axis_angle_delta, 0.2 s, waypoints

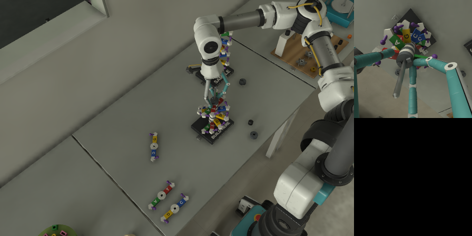R 487 -136 961, -12 -6 -99, 31 -95 2, 29, tips 0 -48 200, 5 4 200, -7 4 199. Base. Camera 35 449 1936, 42 -35 -84, -70 -71 -6

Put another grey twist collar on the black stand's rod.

position: 0.0 0.0 0.0; gripper: 2.6; thumb: 0.0 0.0 0.0; index: 0.0 -0.1 0.0; middle: 0.3 -0.1 0.1
base: 0.0 0.0 0.0
